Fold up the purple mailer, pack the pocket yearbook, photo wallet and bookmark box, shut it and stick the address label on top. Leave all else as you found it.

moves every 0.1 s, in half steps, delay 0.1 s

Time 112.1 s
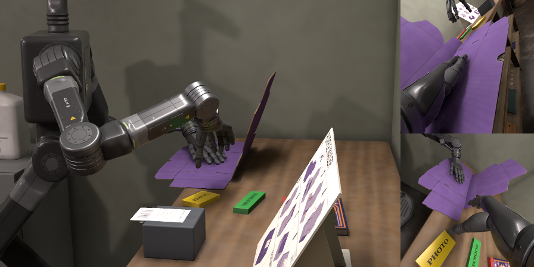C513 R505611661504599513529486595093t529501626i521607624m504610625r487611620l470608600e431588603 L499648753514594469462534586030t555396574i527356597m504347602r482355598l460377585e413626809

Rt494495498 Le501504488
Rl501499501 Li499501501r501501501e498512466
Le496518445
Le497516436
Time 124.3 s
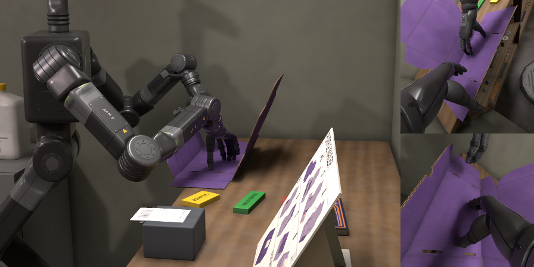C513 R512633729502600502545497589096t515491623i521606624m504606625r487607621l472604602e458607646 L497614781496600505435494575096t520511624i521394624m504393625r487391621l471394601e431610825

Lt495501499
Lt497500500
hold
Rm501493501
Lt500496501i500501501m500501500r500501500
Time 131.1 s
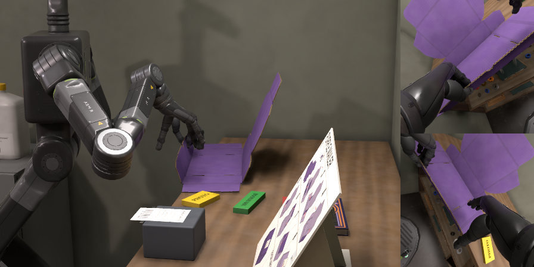C513 R482610693494600497591507540096t515488623i521606624m504606625r487607621l472604602e446595616 L487624753511599498403511522000t516462624i521449626m503451623r488454621l472451610e415627803

L504500498500506500500
L510500497500514500500
L513502499500520500500
L513502499499520502500
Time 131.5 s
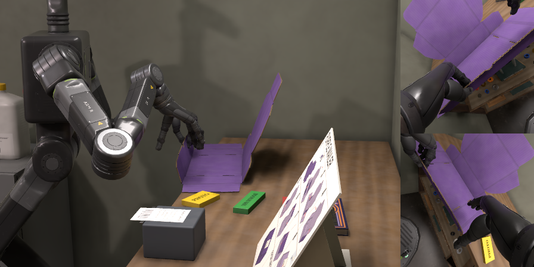C513 R482610693494600497591507540096t515488623i521606624m504606625r487607621l472604602e446595616 L488624753511599497404511526000t516462624i521449626m505451623r488454621l472451610e416627804

L509502501i497528485m500505498
hold
L502502501500502500500
hold
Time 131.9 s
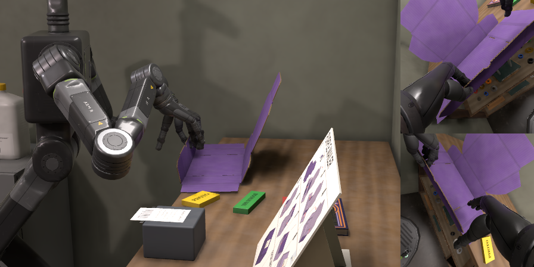C513 R482610693494600497591507540096t515488623i521606624m504606625r487607621l472604602e446595616 L490624752510599496406511534000t517461624i521448626m505451624r488455621l472451610e417625806

hold
L507502500500512500500
L512502501500524500500
L512502501500520500500t502464479i497529484r500502499
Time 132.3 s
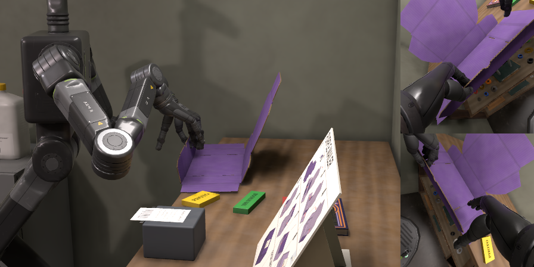C513 R482610693494600497591507540096t515488623i521606624m504606625r487607621l472604602e446595616 L490624752510599496407511536000t517461624i521448626m505451624r488455620l472451610e417625807

hold
hold
L500502500500502500500
hold
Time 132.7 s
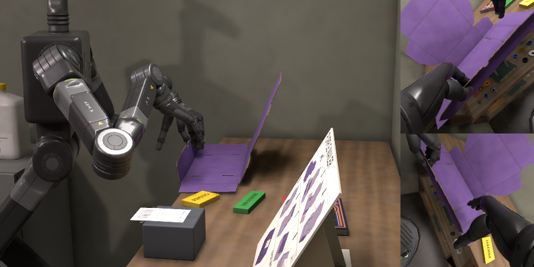C513 R482610693494600497591507540096t515488623i521606624m504606625r487607621l472604602e446595616 L491624752510599495411511544000t517460623i521447626m505451624r488456620l472451610e419624809

L500502500500508500500t501465480i496531483r501500500
L500504497500516503500
L500504497500516503500
Lt500465481r500502499
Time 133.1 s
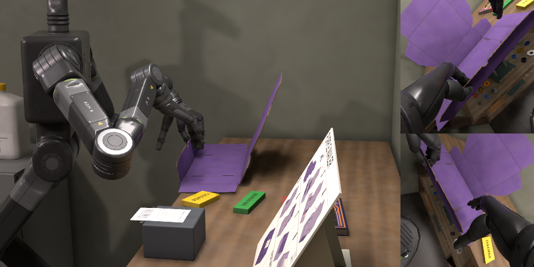C513 R482610693494600497591507540096t515488623i521606624m504606625r487607621l472604602e446595616 L491624752510599495413511547000t517460623i521447626m505451624r488456620l472451610e419623810

L500502500500504500500
hold
hold
Lt499473487i497524489m500503498
